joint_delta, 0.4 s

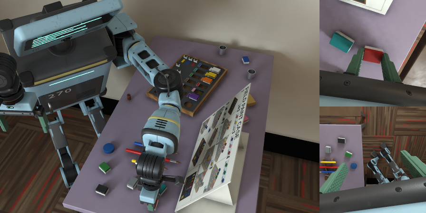R joints 155 44 -84 107 -56 109 -78, 405 -201 324, 0 0 -100, -52 -85 0, 110. L joints 123 9 -102 55 -82 83 -89, 644 83 30, 0 1 -100, 72 -69 -1, 37. Torso joints 355. Base. Camera 1156 -157 1060, -62 33 -71, 47 88 -1

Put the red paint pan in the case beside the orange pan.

R501499500499500500501500 L578588500636541533609490 B500500500
